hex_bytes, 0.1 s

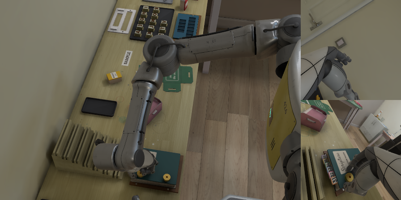R -21 1127 648, 0 100 0, 86 0 51, 32, tips 15 27 134, 26 75 135, 6 74 135, -11 43 71. L -66 806 351, -67 -12 73, 74 2 68, 104, tips 9 10 133, 25 -112 135, 6 -113 135, -11 -113 131. Base. Camera 1176, 1 76 65, 100 -1 0

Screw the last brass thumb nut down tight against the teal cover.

7F67FA7E67E97F171CBB37FC8357F28017EB7F37FE7DF7F3800800800800800800800800800000800800800800800800800800800800800800800800800
